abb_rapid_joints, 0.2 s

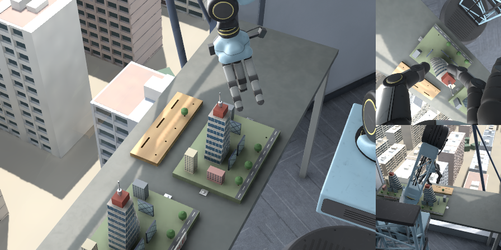R joints 60 24 65 124 -29 61 -103, 502 -70 284, -19 -8 -98, -58 81 4, 37, tips 0 -31 176, 30 122 159, 0 29 178, -30 124 157. Torso joints 501. Base. Camera 99 1195 1466, 28 -63 -72, -91 -41 0
MoveAbsJ [60.1,24.0,64.6,124.2,-29.5,60.8,-103.2], vmax, fine, tool0;
g_MoveTo 36.8;
Set_thumb [0.0,-30.9,176.1];
Set_index [30.3,122.2,159.3];
Set_middle [0.0,29.2,178.4];
Set_ring [-30.3,124.4,157.0];
Set_torso [500.7];
Set_base [0.0,0.0,0.0];

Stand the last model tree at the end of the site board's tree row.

MoveAbsJ [56.2,27.9,62.5,114.0,-29.7,68.5,-102.1], vmax, fine, tool0;
g_MoveTo 37.4;
Set_thumb [0.0,-30.3,176.1];
Set_index [30.3,125.7,155.8];
Set_middle [0.0,29.1,178.4];
Set_base [-0.2,0.0,0.0];
